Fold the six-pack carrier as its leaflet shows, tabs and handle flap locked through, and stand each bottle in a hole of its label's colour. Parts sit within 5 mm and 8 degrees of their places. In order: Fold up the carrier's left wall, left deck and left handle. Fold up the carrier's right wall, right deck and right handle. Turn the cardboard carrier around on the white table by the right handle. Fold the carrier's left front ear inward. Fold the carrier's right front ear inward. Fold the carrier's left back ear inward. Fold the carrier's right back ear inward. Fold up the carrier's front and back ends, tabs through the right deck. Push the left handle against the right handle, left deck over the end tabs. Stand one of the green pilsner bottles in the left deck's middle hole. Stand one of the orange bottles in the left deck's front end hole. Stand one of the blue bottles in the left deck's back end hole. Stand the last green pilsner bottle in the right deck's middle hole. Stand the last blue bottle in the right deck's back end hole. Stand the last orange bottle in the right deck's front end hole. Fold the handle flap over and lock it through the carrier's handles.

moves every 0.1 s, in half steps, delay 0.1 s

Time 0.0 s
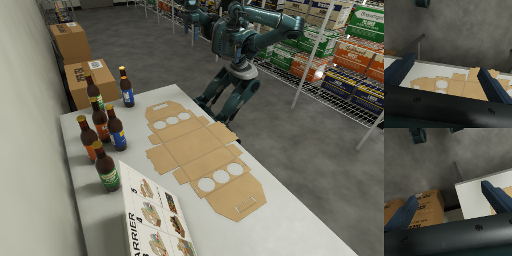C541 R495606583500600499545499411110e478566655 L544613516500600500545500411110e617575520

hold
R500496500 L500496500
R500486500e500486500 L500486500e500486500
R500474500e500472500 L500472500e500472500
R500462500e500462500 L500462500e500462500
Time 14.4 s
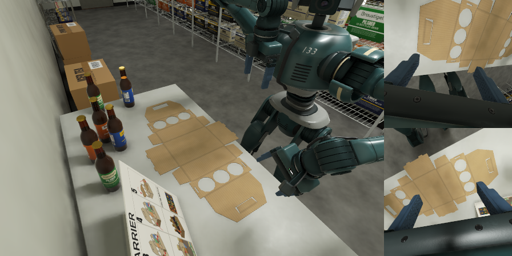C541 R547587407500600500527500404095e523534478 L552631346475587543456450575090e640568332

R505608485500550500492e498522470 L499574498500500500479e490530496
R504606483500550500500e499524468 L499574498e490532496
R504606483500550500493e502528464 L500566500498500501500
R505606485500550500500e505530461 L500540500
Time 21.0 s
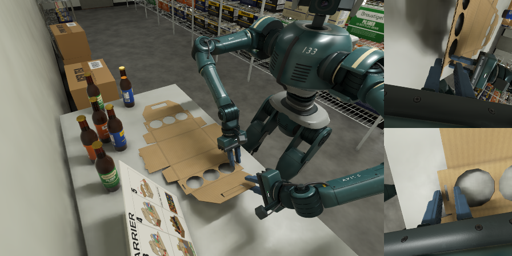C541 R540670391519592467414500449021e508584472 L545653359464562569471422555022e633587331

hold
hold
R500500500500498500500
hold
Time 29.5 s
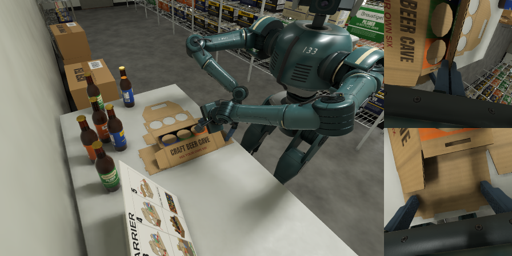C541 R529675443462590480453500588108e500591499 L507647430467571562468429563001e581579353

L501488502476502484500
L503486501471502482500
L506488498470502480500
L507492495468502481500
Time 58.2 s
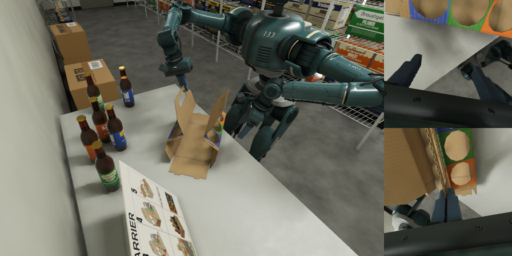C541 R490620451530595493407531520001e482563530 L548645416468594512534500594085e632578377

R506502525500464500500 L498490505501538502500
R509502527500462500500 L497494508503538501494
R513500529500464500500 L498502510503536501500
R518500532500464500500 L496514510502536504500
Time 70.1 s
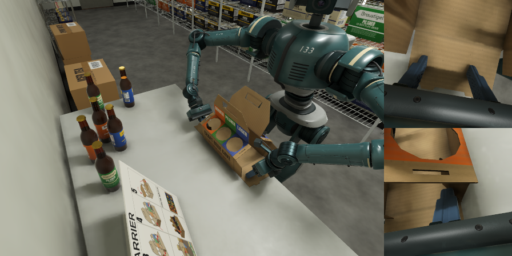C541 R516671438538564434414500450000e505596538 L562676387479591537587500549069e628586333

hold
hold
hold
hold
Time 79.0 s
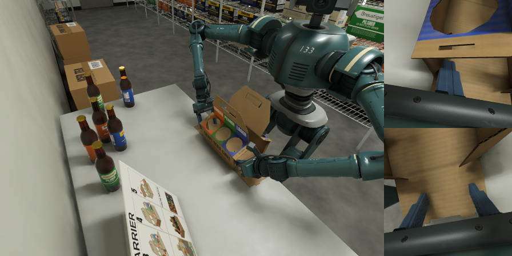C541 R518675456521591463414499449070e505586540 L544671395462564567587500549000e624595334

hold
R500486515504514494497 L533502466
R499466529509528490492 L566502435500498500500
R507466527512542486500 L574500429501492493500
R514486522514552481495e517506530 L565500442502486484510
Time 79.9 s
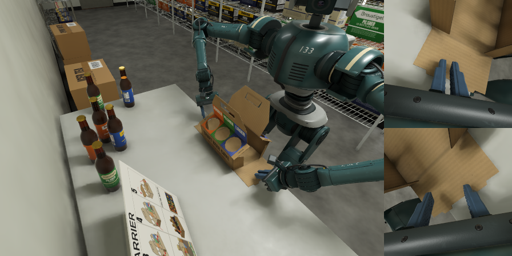C541 R521670464519592466402521500052e510585550 L563671381463571560573482566013e644589334

R518496521516558480500 L533498516505450455500e519494503
R519498518516558480495 L535498516503448455506e516492502
R519498518514558481500 L533496516504446457500e512492502
R517496519514558483495 L532496515502444460505e512500503
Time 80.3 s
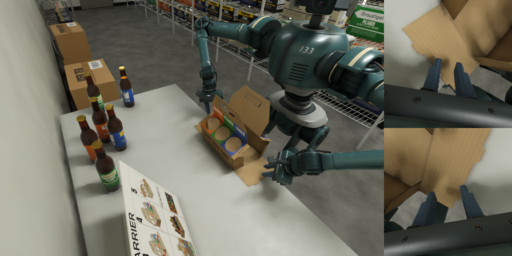C541 R525669469518593468416532545041e512585554 L570670384469582548533461586025e648586334

R518496521516558482500 L532498515501442461500e510504502
R517498519514554483500 L532498515499442461506
R511500511509534490500 L532496515500442463500
R503500503 L532496515499446466500
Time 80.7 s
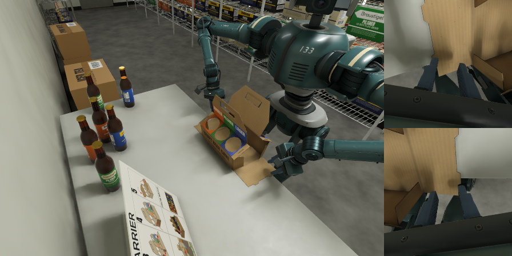C541 R529668473517594470448534578036e515586558 L577669387477590536482460590036e649586334

L521498508500466478500
hold
hold
hold
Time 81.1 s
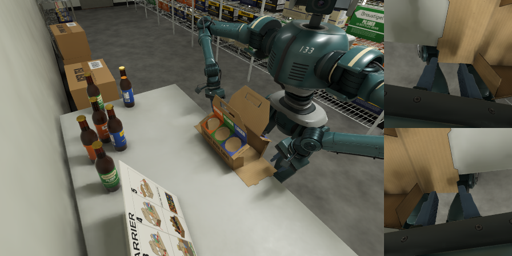C541 R529668474517594471453534581036e515586558 L582668389482594530454466582036e649586334

hold
hold
R501500502 L501500502
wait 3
R504522494500502500500 L498522501
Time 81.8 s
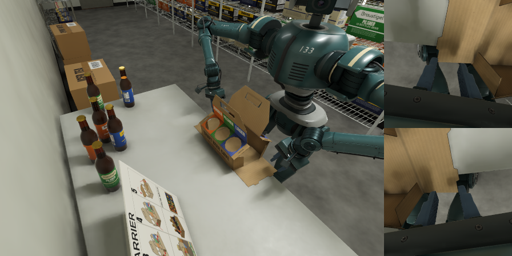C541 R530668474517594471452534581036e516586558 L582668389483594530454465582036e649586334

R505542491 L495542504499502498500
R503540492 L493542505
R503528492 L494528507
R505514491 L497514508
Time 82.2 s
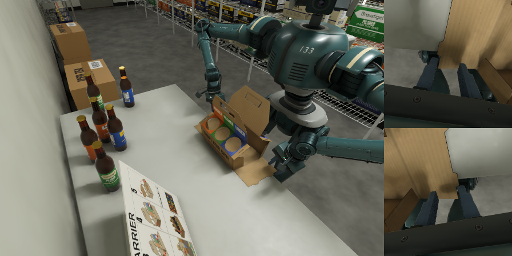C541 R530675472517594471453534582036e513588555 L581675390484594530454466582036e644589334

R508508488 L493504509
L494500507
R501498497 L498498501
R499488498 L500488500
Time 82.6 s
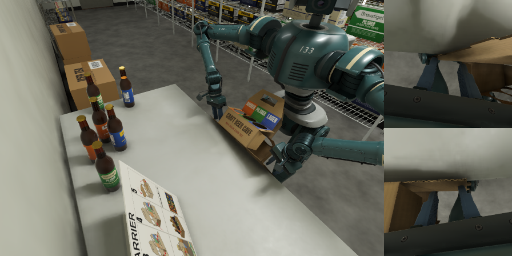C541 R531677471517594471453534582036e511590552 L580676392484594530454466582036e641590333

R501476497 L499476503
R503466497 L498468505
R502462495 L496462506e506482498
R504458490 L494456511e497482499
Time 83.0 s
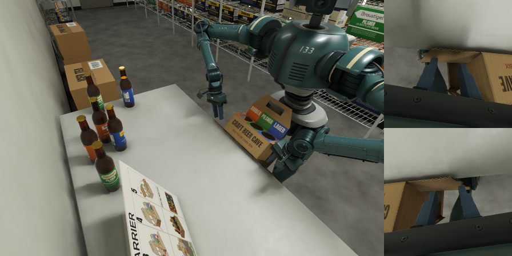C541 R532672470517594471453534582036e512588553 L580672392484594530454466582036e642589333

R505458485 L490456513e493486499
R496460476 L477460508e481484497
R481468467 L461468501
R460484463 L447482483
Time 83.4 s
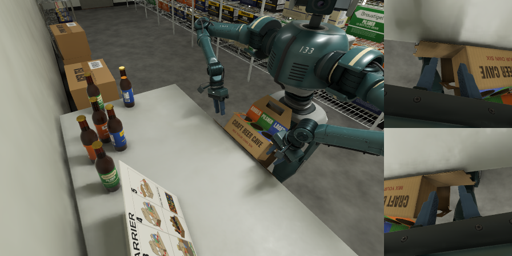C541 R532662466517594470453534581036e511585552 L577663394483594530454466582036e641585333

R444496461e478490464 L439494469
R438500461e479492461 L434498463501500502500
R435500460e481494465 L433500461
R433500461e483498464 L435498460
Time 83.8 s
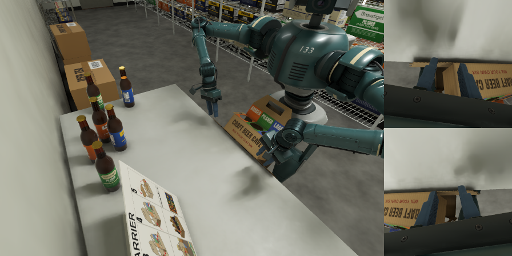C541 R521660458517594471453534582036e506583545 L564660389484594530455466582036e632583333

R437502464e485500465 L440500462
R449514478e489502474 L457512466
R465526493e495508489 L476526469
R477534508 L495536474
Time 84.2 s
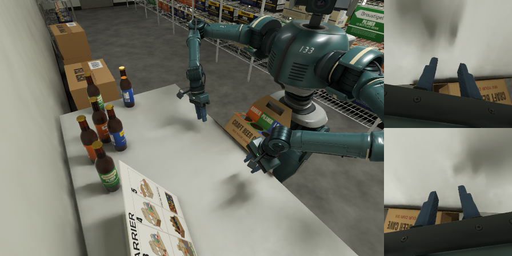C541 R508662451517594471453534582036e503583537 L552662381484594530455466582036e624583333

R484538520 L507538475
R482534529500502500500 L515534470
R474526531 L512526462
R455514506 L481512456
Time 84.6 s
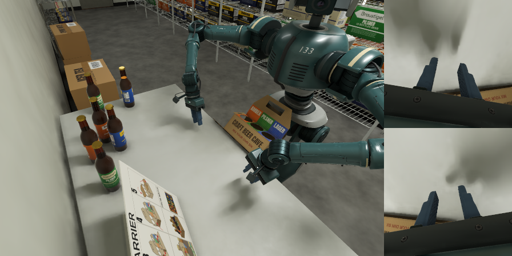C541 R503669454517594471453534582036e504586538 L552669375484594530455466582036e626587333

R436504477500500500503 L446502454500500500503
R428500463 L426500453e443502509
R432500464 L428500459e442502512
R458498477 L455498476
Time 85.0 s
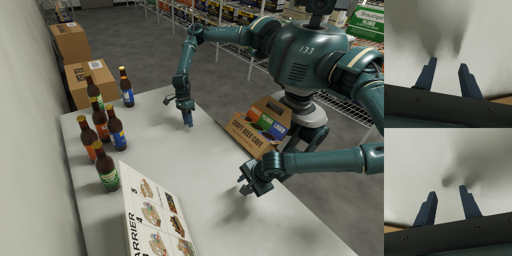C541 R491671452518594471454534582039e502588533 L543671365484594530455466582039e619588334

R486500493 L488500492
hold
hold
hold
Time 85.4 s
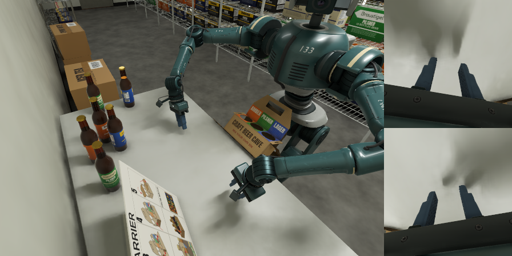C541 R485671449517594471454534582039e501589529 L537671362484594530455466582039e615589335

L500500500
hold
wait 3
R519492520485494500500 L528492505507504512500
R539484540472490501503 L559486512515510524503
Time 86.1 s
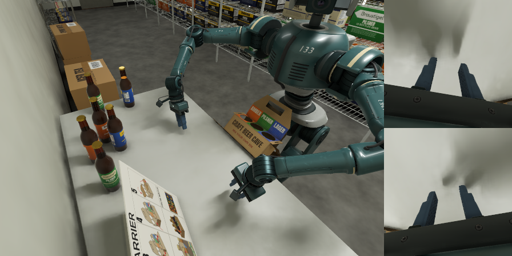C541 R485671449517594469453535581039e501589529 L537671362483594531456465582039e615589335

R549480549468490501500 L572480515517512530500
R547480545467488499500 L569480514517512530500
R546482546467488499500 L568482512516512528500
R546482546469488498500 L569482514516512528500
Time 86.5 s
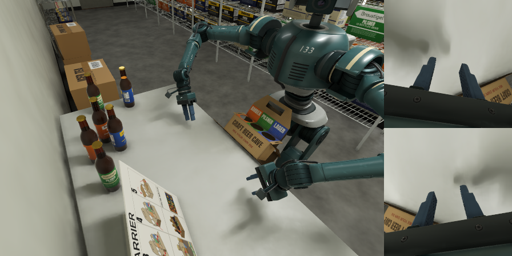C541 R496667460521583449446553566042e509590549 L553667365467583545472446580042e637590333

R547482545468488501500 L567484515516510528500
R550486546467488499503 L567488515516510528503
R551490543467488499500 L564492518514510529500
R550492542466490501500 L562496519513510529503
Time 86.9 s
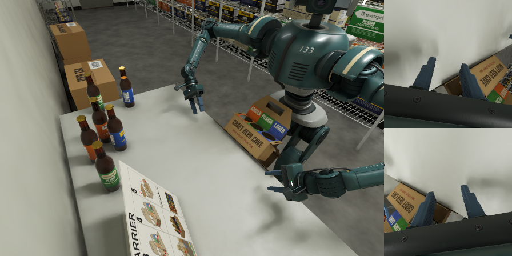C541 R507663470526569432442567546045e522590564 L568663368454568557491432573045e657589337

R551498539465492504500 L561500522513510529500
R552502536465492504500 L560504524513508531500
R553506532465492504500 L557508528513506531500
R552510530466494506503 L557512528511506532500
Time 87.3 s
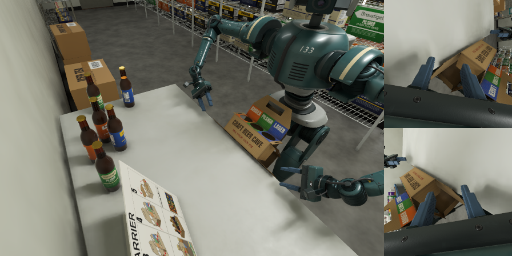C541 R518663479529550418438575523045e531587572 L581663374444549566512425566046e668586341

R554512529466496506500 L557514528511506532503
R553512527466496506500 L556516530512506534500
R550516526466496508500 L552518530510506535500
R550520526466496508500 L551522528510504533500
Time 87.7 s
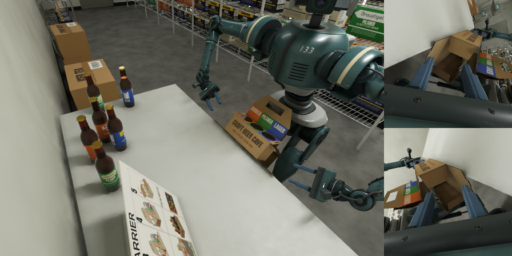C541 R530666485530529409434575502048e533588574 L594666380437527573533425557049e670587342

R545528524466498506500 L546530526510502533500
R538540518466498506500e470562465 L536542524511502532500
R527556508468498507500e466580451 L523556518511504530500e440582491
R517564499470500506500 L508566514508502529500e431594501
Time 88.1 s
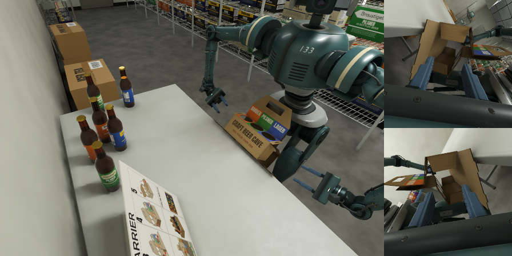C541 R539673490531506405430569482048e529597569 L603673385434504575551430550049e664597340

R508570494474500505500 L494570507506500525500
R497570488478500505500 L489570505507500521500
R492568486483502505500 L485568500505498517500
R490564487486502504500 L484564498504498516500
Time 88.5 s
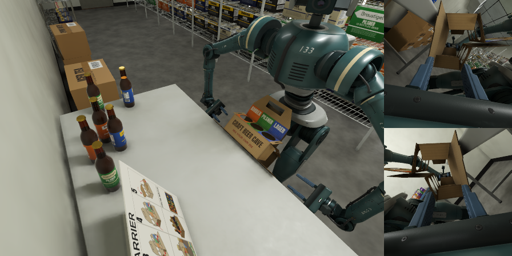C541 R540688488531489406428562469048e525618556 L602689387434487574564438546049e650618343

R486556488488502503500 L482554493503498512500
R483546490492502501500 L481546491503498507500
R489528494496502502500 L489526494
L495508498
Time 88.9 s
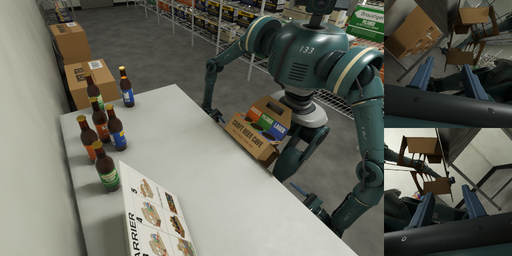C541 R537700486530482406426558465048e530635544 L599700386435480573568442545049e642635354

L499502498500500500500
hold
hold
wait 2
R508502488499498498497 L492500512500500500496
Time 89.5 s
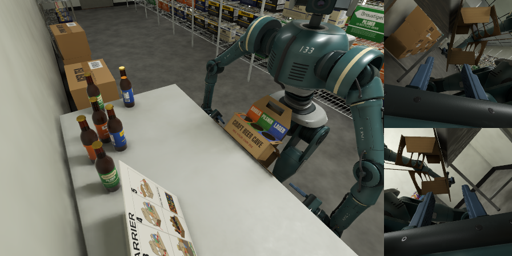C541 R537700486530482406426558465048e531636543 L599700385434480573568442545049e641637356

R516502476499498498492 L485500526500500500491
R518502471498498501500 L483500531
R518502471498498501495e496506484 L485500530500502500495
R519502472 L484500529e486502497
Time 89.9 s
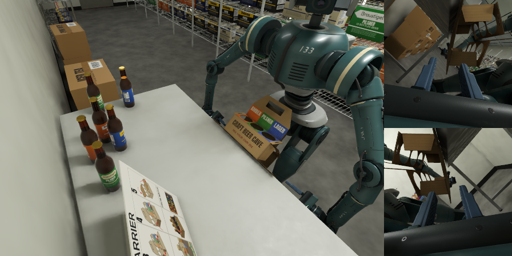C541 R540700482531481407427558464040e531637542 L596700390434480573568442545040e641637355

R517502473500498500495 L482502529498502501495
R517502473497498499500 L483500531
R517504473 L484500529501500502500
R511502485 L490500517
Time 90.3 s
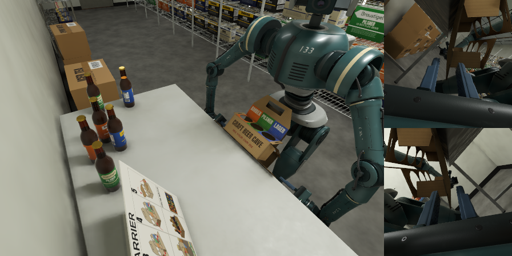C541 R544701475532479408427557462030e531638539 L592700396436480574569443544030e639637355

hold
hold
R500500500500500500470 L502500499500500500470
hold
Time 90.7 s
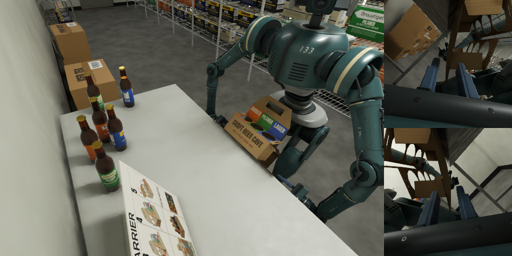C541 R545701473532479408427557462030e531639538 L591700399436479573569443544030e638637356

hold
hold
hold
hold
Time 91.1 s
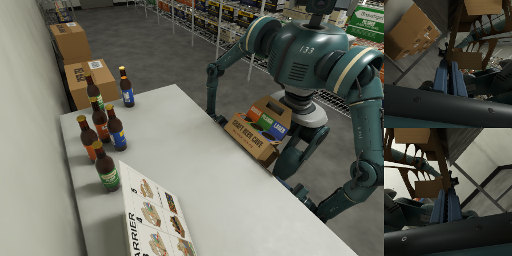C541 R545701473532479408427557462002e531639538 L591700399436479573569443544002e638637356

L497502499
hold
L497502499499500498500
hold
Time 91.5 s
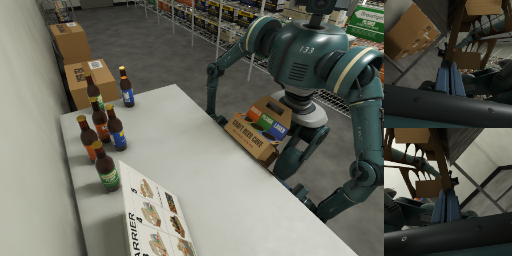C541 R545701473532479408427557462001e531639538 L591700399436478574570443543001e638637356

hold
R505494502505508502500 L503494503494490496500
R509486505510516504500 L509488505488482492500
R510476504515520505500 L509480507485478491500
R510472502517522504500 L508474508485476491500
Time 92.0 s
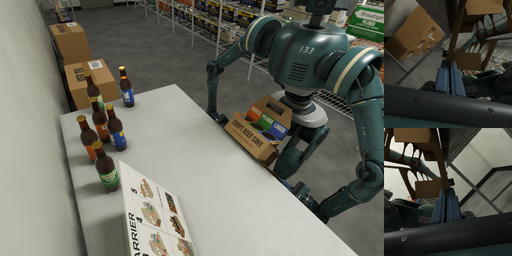C541 R546700474527483405424556468001e531636543 L592699399431483570565443550001e642634353

R504464500517522504500 L504466505486478488500
R500456496516522502500 L499458503490480487500
R495450493515520500500e495444544 L494452501492482486500
R491446493514516496500 L490448498495486487500
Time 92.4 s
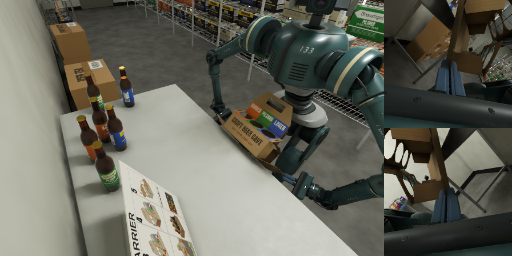C541 R547692474511496401418556489001e530625556 L592691400419496558549443565001e653623347

R482444488510508493500 L483446492499492487500
R477442486509504490500 L479444485503496488500
R471442484507502486500 L473444483505498487500
R469446483507500482500 L471448482509500485500
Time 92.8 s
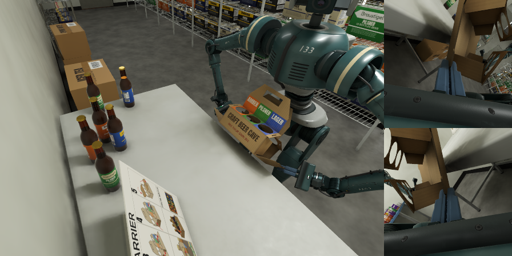C541 R544679471504506400420560500001e529612563 L589679399415505552538439569001e660610343

R464452483510500478500 L465454480514500481500
R459458480512500473500 L460458478517500478500
R456462479512500471500 L458462477518502475500
R457466481512500471500 L458464477518500477500
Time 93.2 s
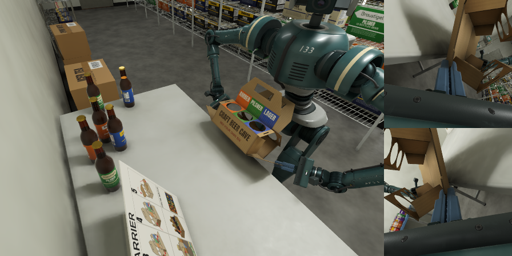C541 R536669467506513401431572505001e528602567 L581669395416513553528427562001e663600340

R456474479513500470500 L459474476518500477500
R456484479513500470500 L458482477518500477500
R457488481514500472500 L457486475518498477500
R457492481514500472500 L457488475518498477500e478492490
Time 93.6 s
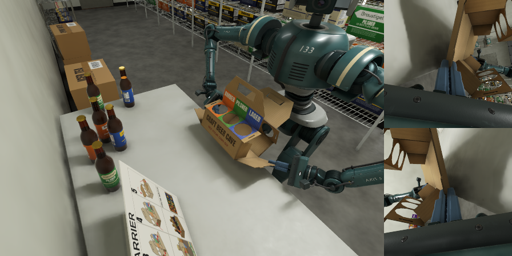C541 R526663462511521403448584512001e526597567 L572663390421522558514415551001e662595339

R454496478515500470500 L451492473518498475500e469494487
R450500475516500471500 L447498473518496475500e461496486
R449504476518500475500 L444500471513496475500e453500487
R450506475521500478500e462484462 L443502472509496475500e453494487
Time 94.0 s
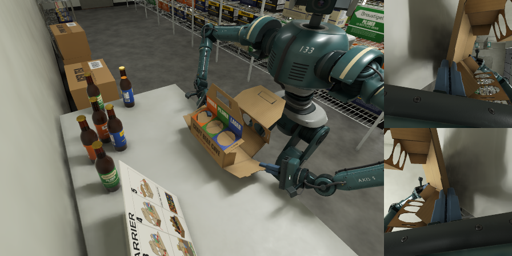C541 R516662457516529406466592522001e521595563 L561662385427529562497408540001e655594337

R459510474525500487500e461476460 L452508479498494475500e451484488
R470512476530500498500 L461510484488494477500e457478490
R485514480531500506500 L471510493481496480500e459470491
R496514486531500511500 L480510500475496482500
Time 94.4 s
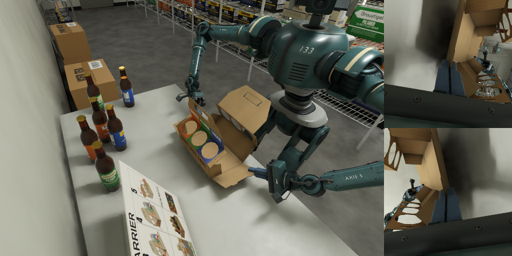C541 R506663452518543412475589539001e514591555 L551664380434544561478411541001e644591334

R502516490529498512500 L487512505474496485500
R505516491524498511500 L491512508476496489500
R505510496514498507500 L495508504484496494500
R504502500504498500500
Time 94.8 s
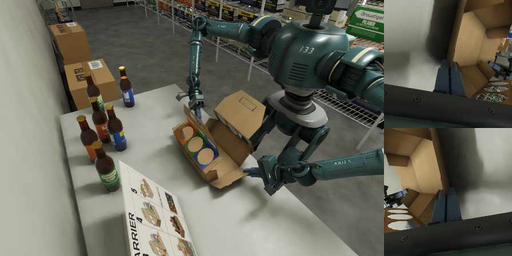C541 R505667449512563423467576556001e508581546 L548667381440563550467424557001e633581333

hold
hold
R502502499501498497521 L500502500498496501521
hold
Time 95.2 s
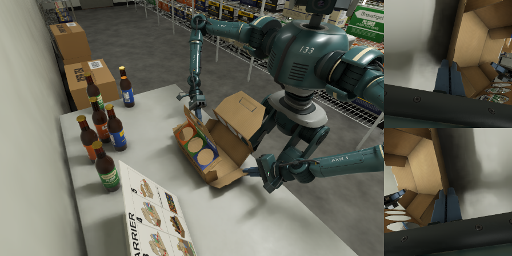C541 R506667449511564424466574558001e507580546 L548667381441564549467425558001e632580333

hold
R500500500
R500500500
hold
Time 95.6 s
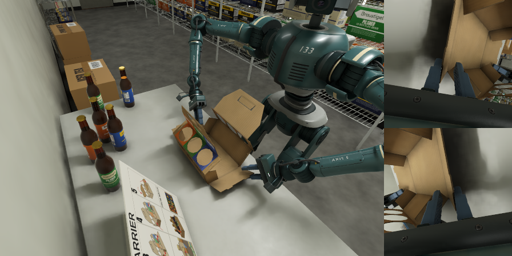C541 R506667449512564424467575558022e507580545 L548667381440565547466426558022e632580333

hold
hold
R499498503500500500503 L502498499500500500503
R497486519 L515486489
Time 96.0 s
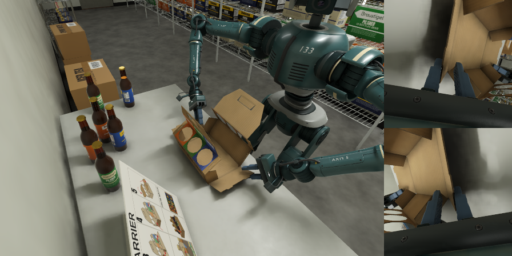C541 R506667449513564424466575558022e507580545 L548667381440565547466426558022e632580333

R494474533500500500507e520478533 L526474478502502499504e539482501
R488472533504498500500e521484534 L521472474499504498500e540486502
R479480528509496501510e517488525 L515480470497504493503e531490502
R466492517518494501500e497480493 L498490464491506484500e494480502
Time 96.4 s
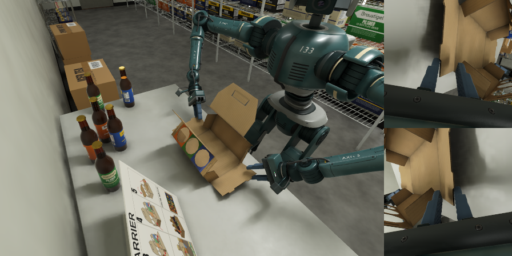C541 R504662455513565425466574558025e510577551 L552663377441565548466426558029e638577333

R452506499528490499503e474470448 L475502461487512475503e442468501
R443514487534486499500e463472422 L459512459486514471500e412472503
R441514484535486500503e466482419 L454514459483514470503e412482507
R444514485535488500500e469492422 L458512462483514470500e416492512
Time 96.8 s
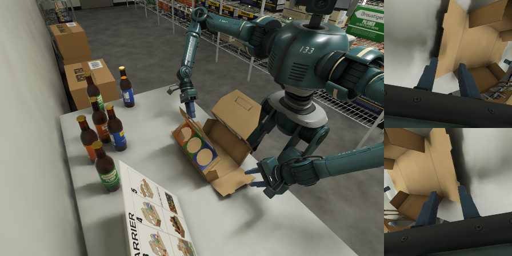C541 R494663456518578440461562568035e506572542 L548663368457578546460438567035e630572334

R445514484535488500500e473504422 L458512463483514470500e417502516
R464522481530490505500e480508428 L465522480481510476500e426506516
R491536478526496511500e486504436 L476536504480504483500e436504518
R506530482517500510500e491502454 L486530513483500490500e454502515
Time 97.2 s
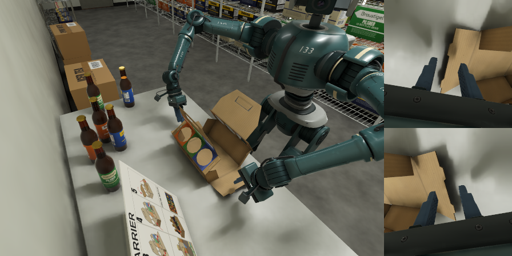C541 R483666452521590463454543578038e500572526 L539667361479591537456457579038e612572337

Le483496507
R502502499501500502500 L501502502
hold
R500500500500500500493 L501500502500500500493
